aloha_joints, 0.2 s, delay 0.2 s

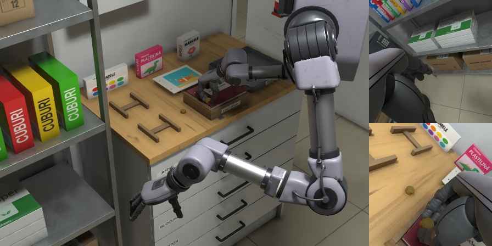R joints -21 12 103 -10 -50 35, 356 -372 72, -1 -1 -100, 91 -40 0, 14, tips 16 31 124, 22 60 126, 5 60 125, -12 41 57, -27 38 52. L joints -20 23 123 14 -65 14, 381 348 179, 0 0 -100, -100 0 0, 96, tips 15 12 123, 26 -105 124, 5 -106 125, -16 -106 122, -40 -102 103. Torso joints 781. Base. Camera 112 1356 1239, 15 -79 -59, -98 -19 0
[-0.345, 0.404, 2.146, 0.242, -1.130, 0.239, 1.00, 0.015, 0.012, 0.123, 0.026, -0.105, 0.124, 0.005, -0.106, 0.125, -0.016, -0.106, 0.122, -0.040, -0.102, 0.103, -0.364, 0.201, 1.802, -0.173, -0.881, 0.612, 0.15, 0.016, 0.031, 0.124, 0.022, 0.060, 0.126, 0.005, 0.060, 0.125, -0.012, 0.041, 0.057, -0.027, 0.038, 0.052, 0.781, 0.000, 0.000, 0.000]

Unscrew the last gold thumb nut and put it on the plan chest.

[-0.346, 0.403, 2.147, 0.240, -1.130, 0.239, 1.00, 0.015, 0.012, 0.123, 0.026, -0.105, 0.124, 0.005, -0.106, 0.125, -0.016, -0.106, 0.122, -0.040, -0.102, 0.103, -0.367, 0.533, 1.821, 0.789, -0.829, -0.479, 0.00, 0.015, 0.041, 0.121, 0.022, 0.054, 0.124, 0.005, 0.055, 0.123, -0.012, 0.043, 0.055, -0.027, 0.040, 0.051, 0.781, 0.000, 0.000, 0.000]
